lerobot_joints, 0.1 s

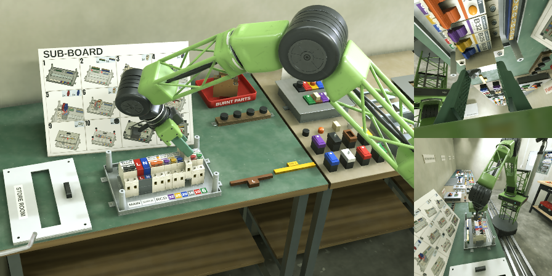R joints -13 47 79 -21 83 -31, 886 101 107, -35 -45 -83, 79 -62 0, 45. Torso joints 566. Base. Camera 176 1213 1165, 40 -68 -61, -84 -54 5
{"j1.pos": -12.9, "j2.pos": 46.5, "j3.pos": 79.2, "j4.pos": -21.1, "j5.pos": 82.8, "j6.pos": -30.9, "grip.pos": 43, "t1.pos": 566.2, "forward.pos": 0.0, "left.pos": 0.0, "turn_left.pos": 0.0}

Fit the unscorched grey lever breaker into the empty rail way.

{"j1.pos": -12.9, "j2.pos": 47.4, "j3.pos": 80.0, "j4.pos": -21.2, "j5.pos": 81.1, "j6.pos": -30.3, "grip.pos": 34, "t1.pos": 566.3, "forward.pos": 0.0, "left.pos": 0.0, "turn_left.pos": 0.0}
